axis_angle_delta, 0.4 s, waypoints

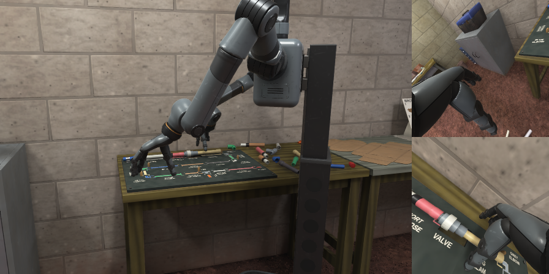R 461 -313 65, 2 1 -100, 55 -83 0, 70, tips 17 -12 122, 29 104 124, 6 44 76, -13 40 67. L 386 451 180, 0 1 -100, -99 -13 0, 96, tips 17 13 122, 29 -106 123, 6 -107 125, -18 -107 121. Base. Camera -73 1428 543, 28 -93 -23, -96 -28 0

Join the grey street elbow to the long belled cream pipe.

right position: -3.4 0.4 1.2; rotation: -0.02 0.03 -1.00 7.1; gripper: 4.9; thumb: 0.0 1.4 0.1; index: -0.1 -1.3 0.1; middle: 0.0 0.0 0.0; ring: 0.0 0.0 0.0
left position: 0.0 0.0 0.0
base: 0.0 0.0 0.0
